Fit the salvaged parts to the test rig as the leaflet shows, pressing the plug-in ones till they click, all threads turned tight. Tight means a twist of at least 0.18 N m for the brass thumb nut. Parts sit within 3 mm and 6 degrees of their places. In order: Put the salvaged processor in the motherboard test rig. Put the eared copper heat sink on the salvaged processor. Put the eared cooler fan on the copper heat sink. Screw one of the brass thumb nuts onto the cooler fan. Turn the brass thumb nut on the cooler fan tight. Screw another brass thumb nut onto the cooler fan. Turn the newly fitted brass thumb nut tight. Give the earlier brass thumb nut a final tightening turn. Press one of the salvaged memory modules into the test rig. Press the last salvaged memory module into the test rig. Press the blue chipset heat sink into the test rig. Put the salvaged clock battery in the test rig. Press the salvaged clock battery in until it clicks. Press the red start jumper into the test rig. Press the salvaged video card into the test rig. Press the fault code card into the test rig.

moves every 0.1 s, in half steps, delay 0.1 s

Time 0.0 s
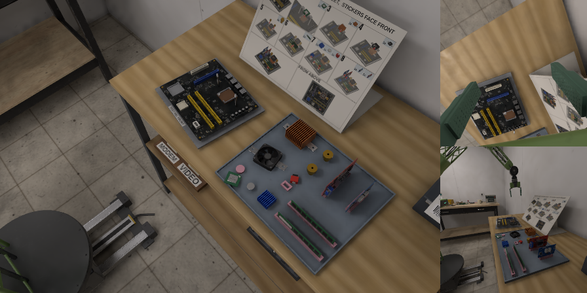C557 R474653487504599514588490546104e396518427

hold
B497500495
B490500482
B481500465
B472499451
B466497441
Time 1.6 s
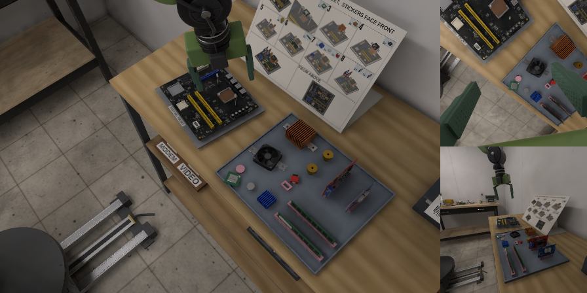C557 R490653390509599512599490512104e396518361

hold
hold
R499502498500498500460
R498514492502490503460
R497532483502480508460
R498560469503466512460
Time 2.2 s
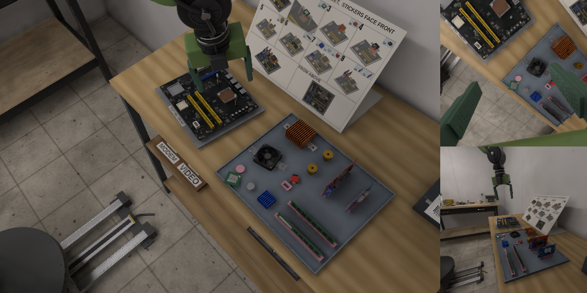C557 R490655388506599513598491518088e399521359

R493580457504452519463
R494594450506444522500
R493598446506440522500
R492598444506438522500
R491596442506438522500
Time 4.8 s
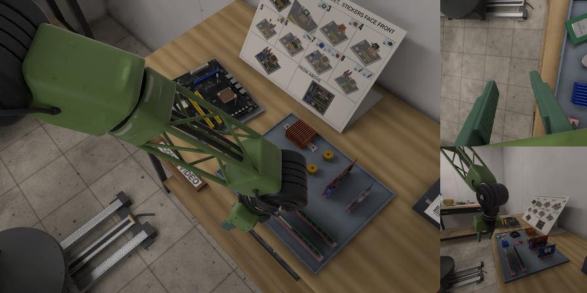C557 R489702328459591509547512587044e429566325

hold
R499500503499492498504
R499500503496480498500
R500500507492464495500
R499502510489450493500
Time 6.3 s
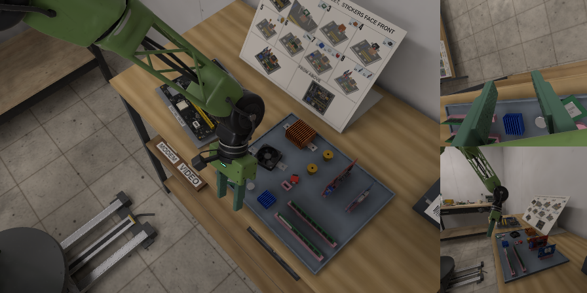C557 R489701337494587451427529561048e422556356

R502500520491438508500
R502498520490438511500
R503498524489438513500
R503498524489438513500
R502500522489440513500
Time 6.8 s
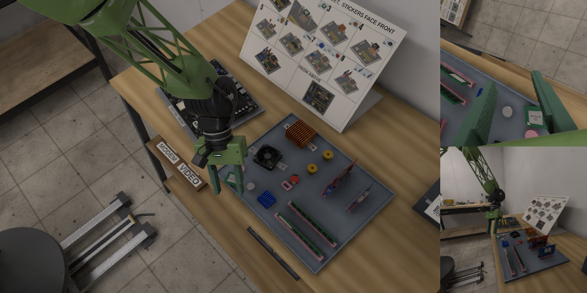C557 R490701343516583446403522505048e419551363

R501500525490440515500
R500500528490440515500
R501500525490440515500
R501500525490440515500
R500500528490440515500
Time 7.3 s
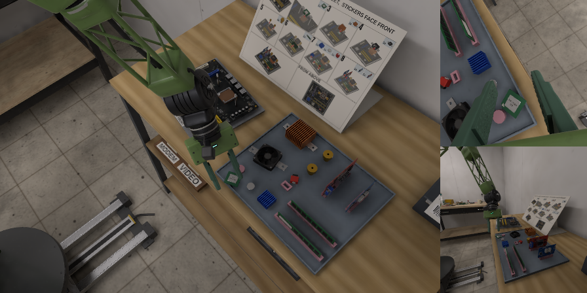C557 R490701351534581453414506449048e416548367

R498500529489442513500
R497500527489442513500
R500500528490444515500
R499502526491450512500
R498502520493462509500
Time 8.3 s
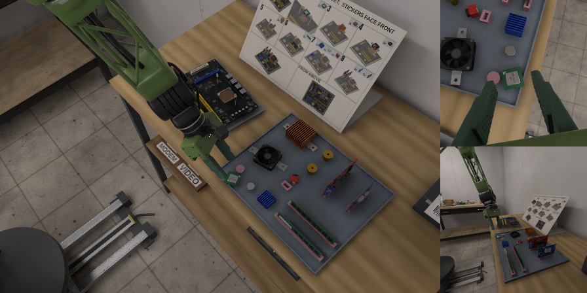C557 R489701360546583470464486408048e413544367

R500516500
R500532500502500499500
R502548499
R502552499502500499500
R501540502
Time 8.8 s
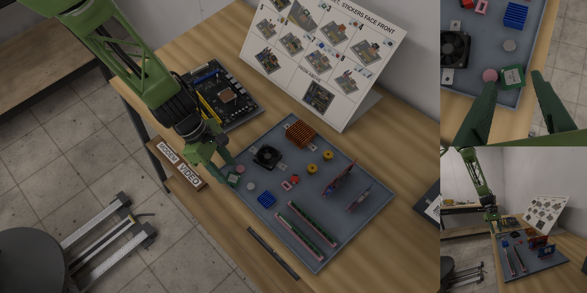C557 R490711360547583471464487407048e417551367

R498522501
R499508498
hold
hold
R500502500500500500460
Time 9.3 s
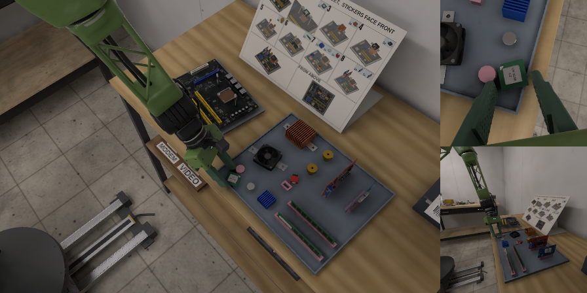C557 R489713360547583471464488407048e419553367

R500502500500500500460
R499502498498500501460
R499500498500500500463
R500500500500500500500
hold
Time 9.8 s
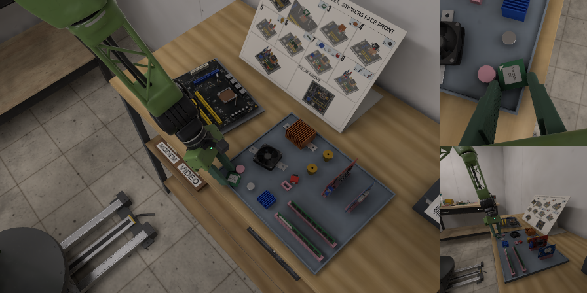C557 R489714360547583471465488407036e419553367

hold
hold
R500492500
R502480499
R507458496500498500500
R515444491503496501500
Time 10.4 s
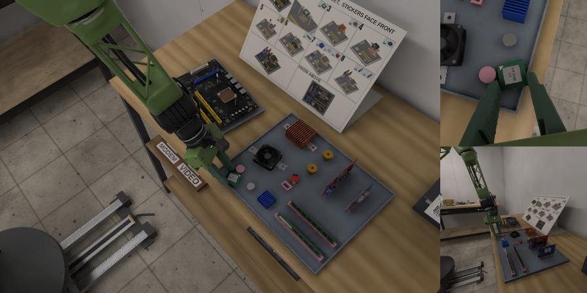C557 R490711360547583471465488407036e417550366

R536446483505486504500
R560460472509476507500
R581480464513464506500
R586492461514456504500
R564500471511466503500
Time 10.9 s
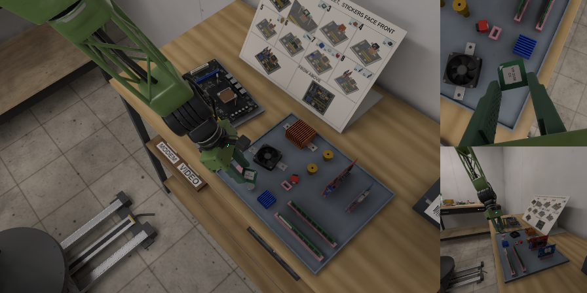C557 R505700353548587488487493401036e418545349

R539500484507480500500
R527498491503486498500
R526500489502488499500
R523500488503488501500
R524498490503488501500
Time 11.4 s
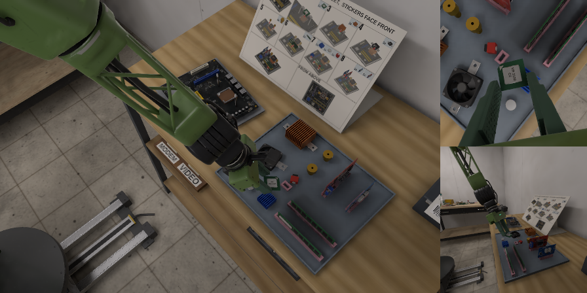C557 R514700348548588501505498400036e421549341

R524498490503486501500
R525500492504486500500
R545498482505476497500
R568498469507462491500
R586500461508452490500
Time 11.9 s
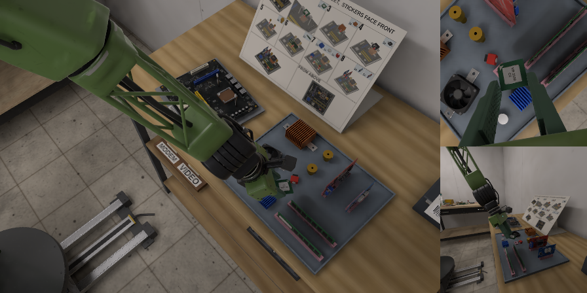C557 R524700344548587512523501403036e424554332

R592498459506448490500
R585510459503452489500
R569528464501462490500
R551544472502476492500
R530556484
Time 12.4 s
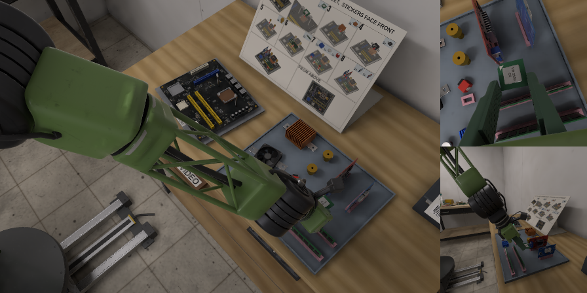C557 R545704334544583534561500421036e433575317

R515552494501498497500
R506536499
R502520499
hold
R498502501
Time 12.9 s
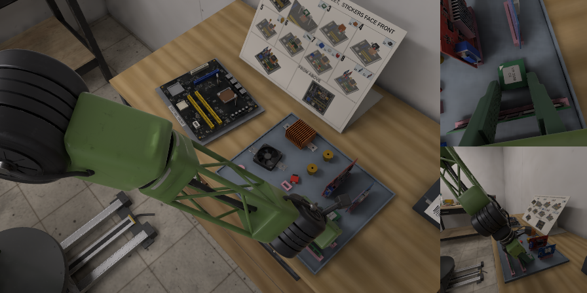C557 R548714332545582536563500422036e435584315

hold
hold
hold
R500500500500500500510
R500500500500500500507
hold
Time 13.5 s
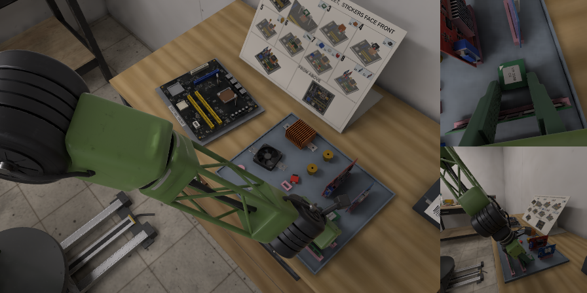C557 R548714332545582536563500422040e435584316

hold
R500496500
R500486500
R500474500
R500466500
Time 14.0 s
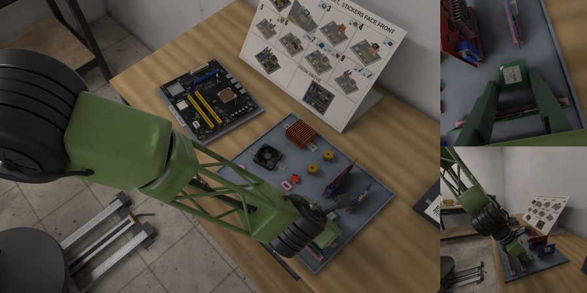C557 R548712332545582536563500422043e434581316

R500472500
R500486500
hold
hold
R509488507506500494505
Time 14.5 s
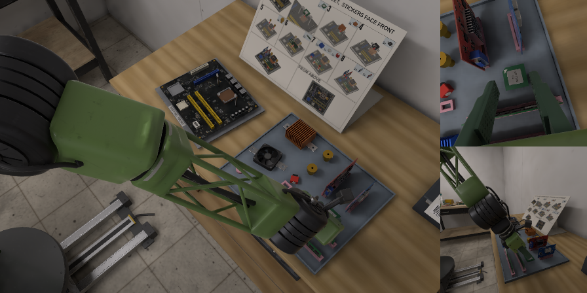C557 R548708332545582536563500422043e433578316

R517476513512500486500
R521472516515500482500
R518472515513500483500
R512484509508500490500
R504494502
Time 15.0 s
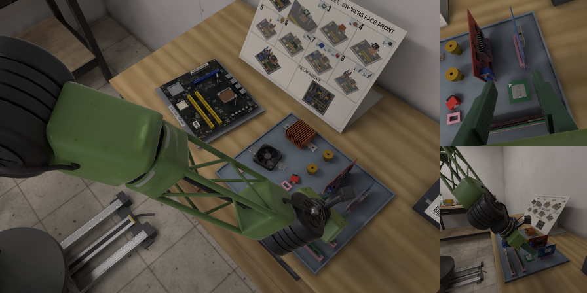C557 R552701335555572544563500422048e433577315

hold
hold
R500516500
R500534500
R500550500
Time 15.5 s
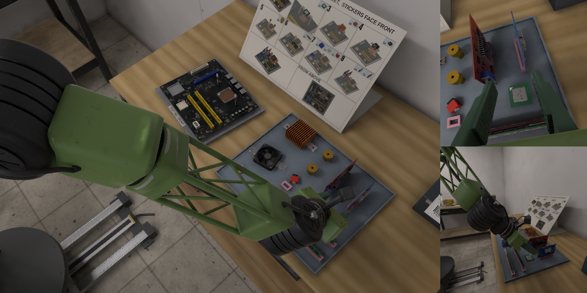C557 R552705335555571544563500422048e434580314

R500552500
R500542500
R500522500
hold
hold
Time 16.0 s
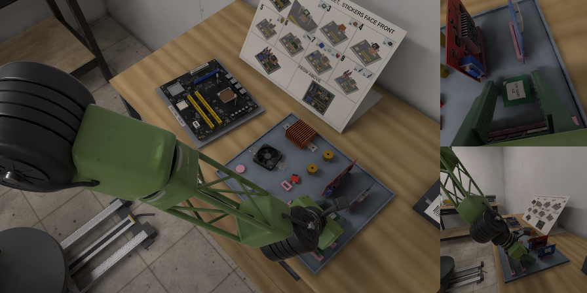C557 R552713336555571544563500422048e436587314

hold
hold
hold
hold
hold
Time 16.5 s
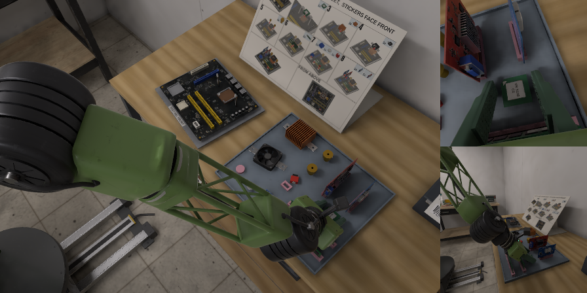C557 R552713335555571544563500422048e436587314

R500502500500502500460
R500502500502502499460
R500500500500500500460
R500500500500500500460
R500500500
hold
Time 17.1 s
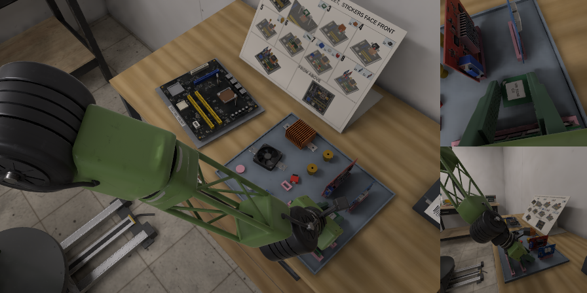C557 R552714336555571544562500422036e436587314

hold
hold
R500490500
R500478500
R500454500
R498432501
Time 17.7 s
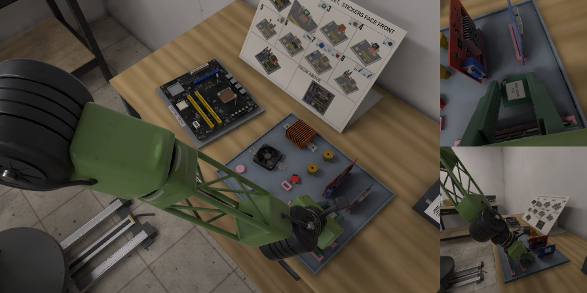C557 R552710335555571544562500422036e435583314

R494412506500496500500
R489408516500492500500
R475426540500482500500
R457452569500472500500
R441480593500462500500
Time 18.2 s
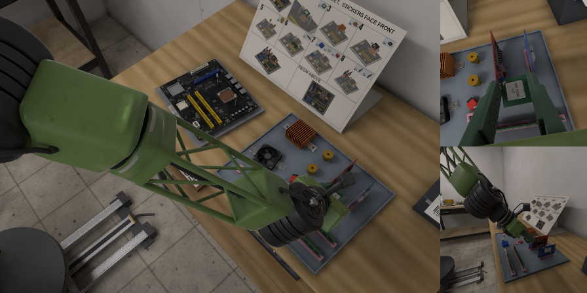C557 R548689342551570549569500428036e429566318

R430494606501454502500
R425502612501452502500
R424502610500452500500
R424500610501450502500
R423500609501450502500
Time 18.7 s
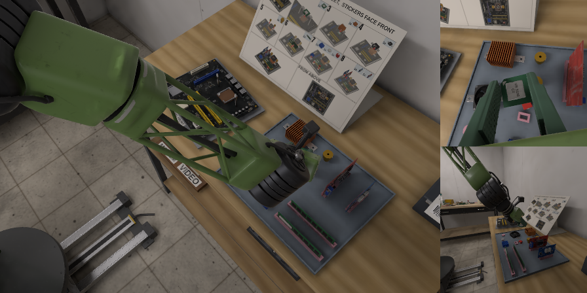C557 R528687371527571566593499463036e428563331

R423502609500452500500
R422500607500452500500
R423500606501450502500
R423502606501450502500
R423502606501452502500
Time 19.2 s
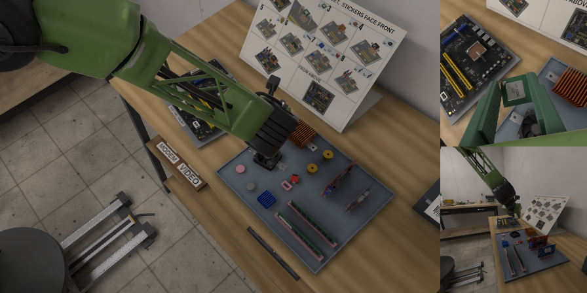C557 R507687401494571570600500508036e427563349

R424502603501452502500
R427506597500454500500
R434514588500458500500
R450534565501468502500
R471556541501480502500
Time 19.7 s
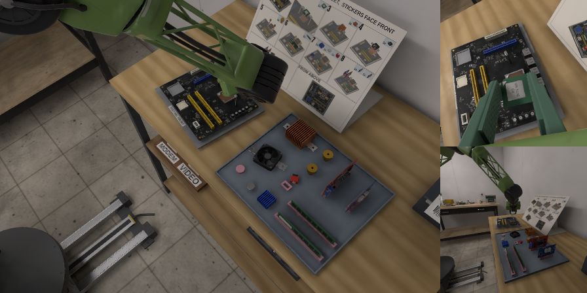C557 R488689427466571562587500548036e426569368

R487566517
R496564505
R500548500
R500528500
R500510500
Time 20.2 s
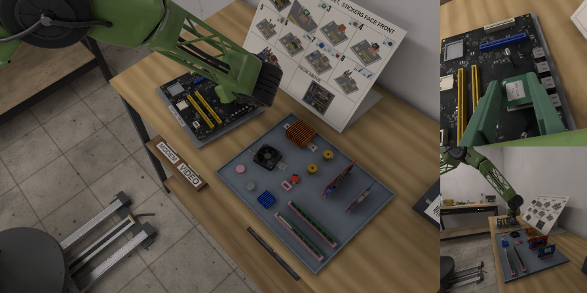C557 R485705431462570560585500553036e429580371

hold
hold
hold
R502504499
R504508500
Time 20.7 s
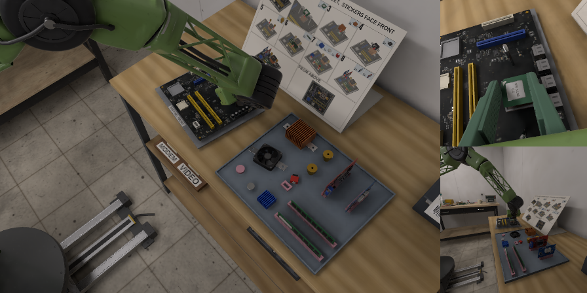C557 R485706431462570560585500553036e429581371

R503510501
R503510501
R502510499
R500510500
hold
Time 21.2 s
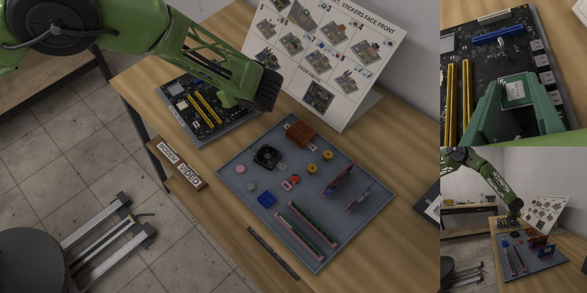C557 R486708431462570560585500553036e430583371

R500500500
hold
hold
R500500500500500500510
R500500500500500500507
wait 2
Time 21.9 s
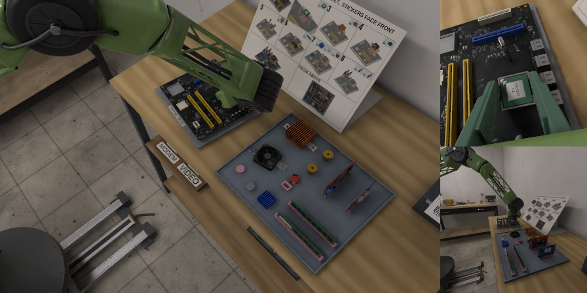C557 R486708430462570560585500553043e430583371

R501496502
R501484502
R500460500
R500434500
R499428498
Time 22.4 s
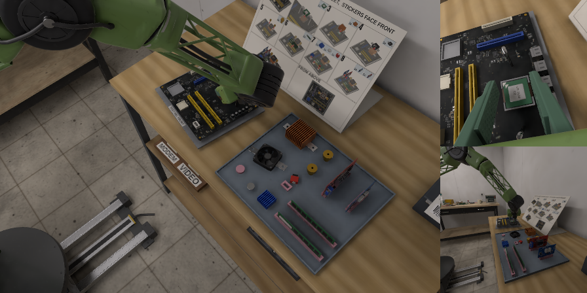C557 R486700431462570560585500553043e428577371

R500442500
R500464500
hold
hold
R500502500
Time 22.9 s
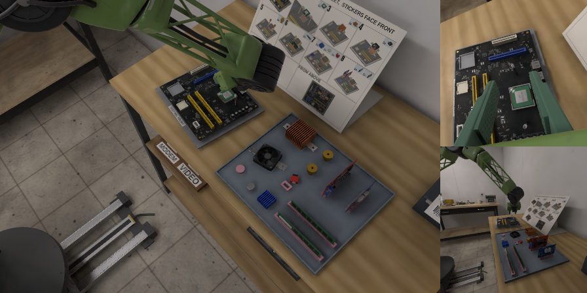C557 R486691431462571560585500553043e426571370

hold
R500490500
R501478502
R500468500
R500466500
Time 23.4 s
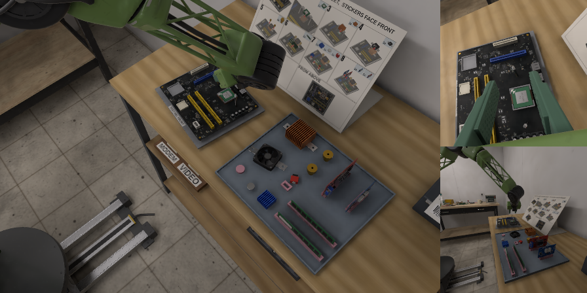C557 R486687431462570560585500553043e425568370

R500474500
hold
hold
R500500500
hold
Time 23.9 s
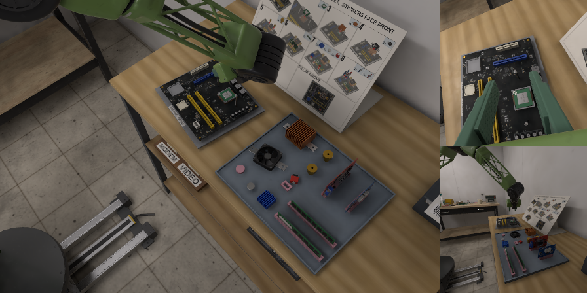C557 R486684431462570560585500553043e424565370

hold
B500500501
B500500511
B500500528
B500500544
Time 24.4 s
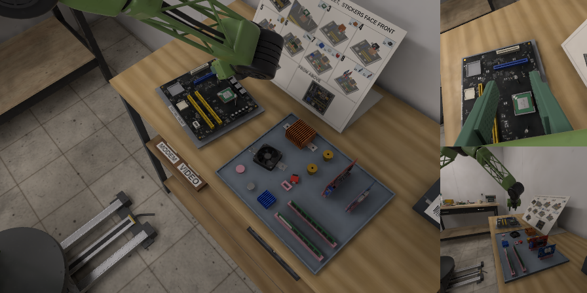C557 R482683439460570559582500557043e422565376

B500500553
B500499554
B500499546
B500501530
B500501512
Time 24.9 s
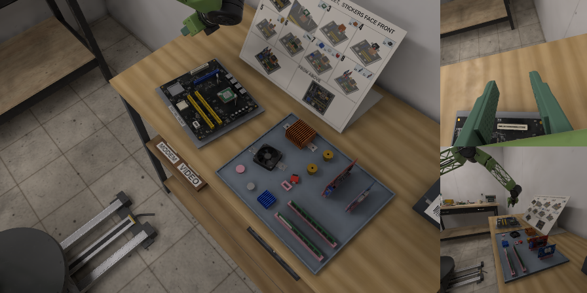C557 R458683478450571550571500570043e410565405

hold
hold
hold
hold
hold
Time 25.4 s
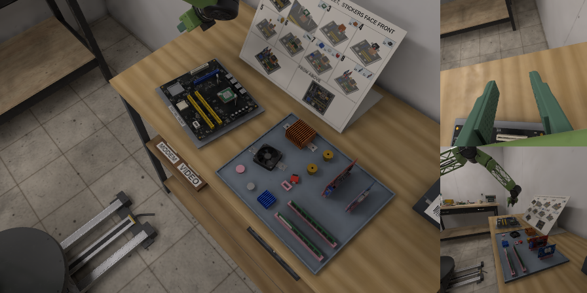C557 R458683478450570550571500570043e410565405

R509502492497510499524
R521504485495522499500
R537506471492536498500
R549510462489550497500
R558510452489558497500
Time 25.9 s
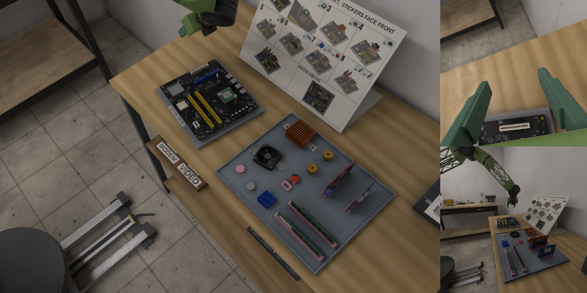C557 R465685472465574557587503549067e410560399

R561510450488560495500
R563510446486562496500
R561510445486562496500
R562512444488562495500
R562512444488562495500
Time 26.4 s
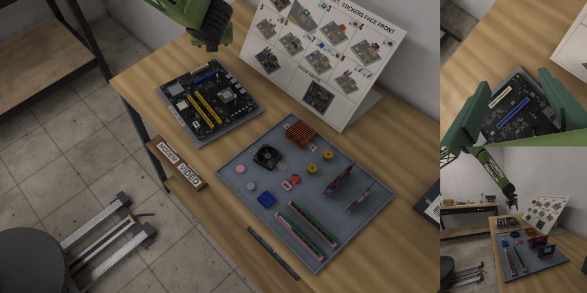C557 R482688458502581558600503492067e409551391

R561510443488562495500
R561510443489562493500
R560510441490560492500
R559508439492560491500
R559508439492560491500
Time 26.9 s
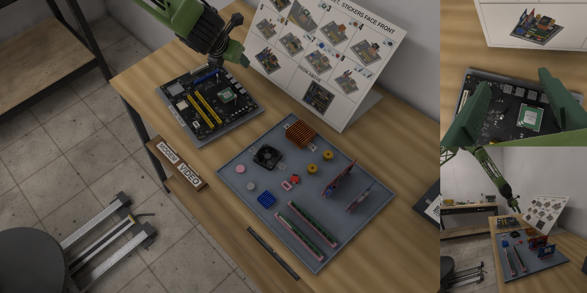C557 R499691441536585539578495438067e409548388

R558508440492560491500
R554508442492556491500
R548506448494550490500
R549504450496552486500
R552504443495556484500
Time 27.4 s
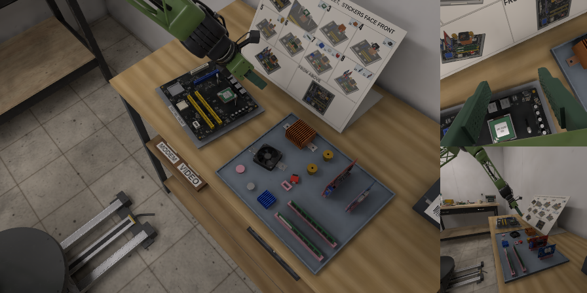C557 R513693424557582510536487408067e410552390

R555506440496558481500
R553504436496560481500
R553504436498560480500
R551504437498558478500
R550506435499558475500
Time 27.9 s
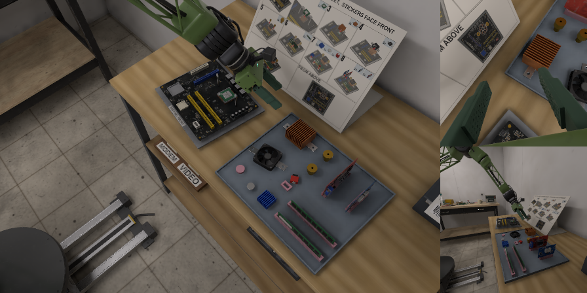C557 R528694406565571473478484404067e415563393

R548504436500560472500
R548504439500560472500
R545504443500556472500
R536504451501546474500
R525502467500532481500
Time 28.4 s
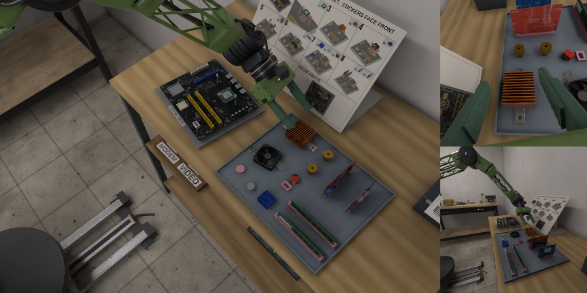C557 R539695389558556441430496429067e422583394

R515500482500520488500
hold
hold
hold
hold
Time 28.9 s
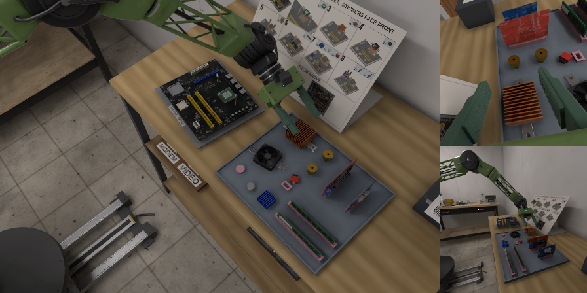C557 R541695387555553436424500435067e423588394

R502516499
R502532499
R502548499500502500500
R500550500
R500540500
